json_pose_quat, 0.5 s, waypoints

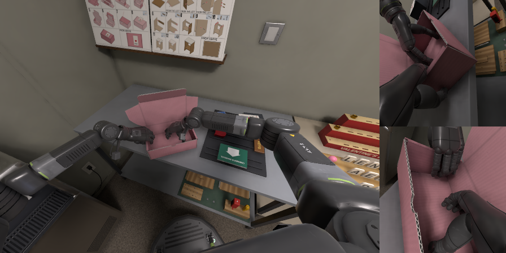R 527 -33 816, 1 0 -100, 57 82 1, 79, tips 14 -1 124, 21 94 126, 4 93 125, -13 95 122, -28 95 107. L 534 130 822, 33 3 -94, -9 100 1, 4, tips 19 -55 119, 22 -75 127, 2 -75 128, -15 -74 123, -37 -85 111. Base. Head -12 44. Camera 91 -16 1382, 67 -15 -73, -21 -98 1
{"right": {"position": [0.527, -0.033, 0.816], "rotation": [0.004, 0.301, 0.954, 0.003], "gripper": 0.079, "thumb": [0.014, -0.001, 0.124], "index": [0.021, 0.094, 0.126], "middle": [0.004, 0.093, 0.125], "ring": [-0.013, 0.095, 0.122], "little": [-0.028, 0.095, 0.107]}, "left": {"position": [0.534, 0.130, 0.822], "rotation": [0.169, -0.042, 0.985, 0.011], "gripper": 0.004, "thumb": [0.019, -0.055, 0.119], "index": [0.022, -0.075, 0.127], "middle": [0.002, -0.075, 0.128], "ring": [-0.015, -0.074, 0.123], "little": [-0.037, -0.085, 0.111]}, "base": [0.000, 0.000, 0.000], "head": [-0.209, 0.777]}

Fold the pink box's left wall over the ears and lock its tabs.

{"right": {"position": [0.525, -0.035, 0.809], "rotation": [-0.001, 0.301, 0.954, -0.003], "thumb": [0.015, 0.001, 0.124], "middle": [0.004, 0.094, 0.126]}, "left": {"position": [0.535, 0.125, 0.822], "rotation": [0.316, -0.049, 0.947, 0.016], "gripper": 0.000, "thumb": [0.015, -0.065, 0.110], "index": [0.022, -0.064, 0.125], "middle": [0.002, -0.064, 0.127], "ring": [-0.013, -0.059, 0.120], "little": [-0.036, -0.085, 0.111]}}
